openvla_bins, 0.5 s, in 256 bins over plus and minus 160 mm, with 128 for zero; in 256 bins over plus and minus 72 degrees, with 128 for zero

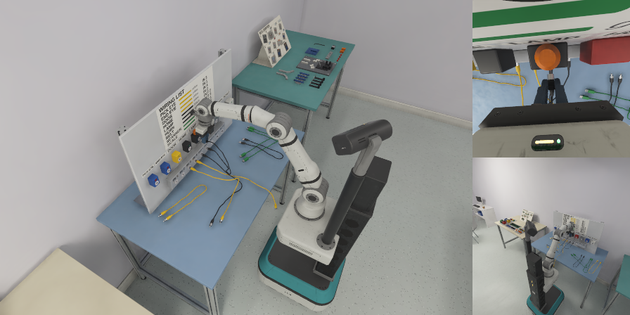R -168 -94 1530, -8 66 75, 49 -63 61, 13. Base. Camera 1254, 0 -69 -72

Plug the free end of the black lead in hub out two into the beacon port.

121 126 131 128 128 128 0 128 128 128
